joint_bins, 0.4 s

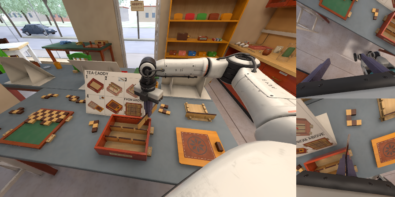R joints 94 46 -94 103 -87 89 -60, 458 -213 134, 0 -1 -100, -89 -46 1, 4. L joints -5 124 19 107 126 -90 24, 366 385 316, 0 0 -100, 0 -100 0, 128. Torso joints 361. Base. Head -29 40. Camera 145 -41 539, 67 -37 -64, -48 -88 0

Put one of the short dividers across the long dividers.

125 72 132 103 129 128 105 0 128 128 128 129 127 129 128 255 129 128 128 128 128 128
